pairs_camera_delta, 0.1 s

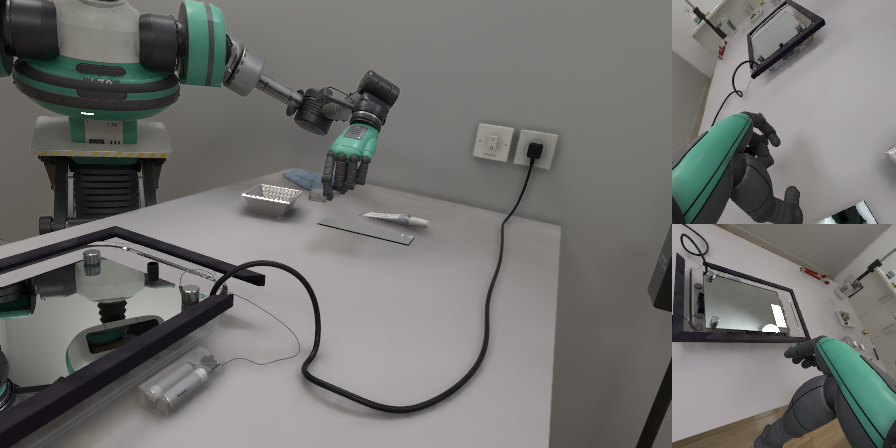R -473 -143 562, -11 94 32, 42 33 -84, 96, tips 15 -12 123, 21 106 124, 4 106 125, -13 107 122, -28 104 102. L 0 -50 850, -15 94 30, 35 -23 91, 35, tips 15 -12 111, 15 -81 112, 6 -44 75, -10 -40 66, -21 -39 59. Camera 304, 11 -94 -32

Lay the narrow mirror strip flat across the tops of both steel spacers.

R: position x=+0 y=+0 z=+0 rotation rx=+0.0 ry=+0.0 rz=+0.0 | L: position x=+35 y=+9 z=+41 rotation rx=+0.4 ry=+0.1 rz=+0.1 thumb thumb_x=+0 thumb_y=+1 thumb_z=+1 index index_x=+0 index_y=+0 index_z=+1 middle middle_x=+0 middle_y=+0 middle_z=-1 ring ring_x=+0 ring_y=+0 ring_z=+0 little little_x=+0 little_y=+0 little_z=+0
